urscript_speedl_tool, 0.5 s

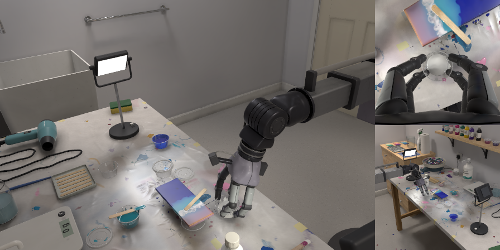R 65 540 569, -34 94 -4, -13 0 99, 42, tips 18 -29 147, 18 29 147, -18 26 146, -18 -26 146. Camera 572, -3 48 88, 100 7 0

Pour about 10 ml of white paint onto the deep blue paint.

speedl(in_tool([0.032, 0.000, -0.087, 0.00, 0.00, 0.00]), a=5)
rq_move(201)
set_thumb([0.000, 0.000, 0.000])
set_index([0.000, 0.000, 0.000])
set_middle([0.000, 0.000, 0.000])
set_ring([0.000, 0.000, 0.000])
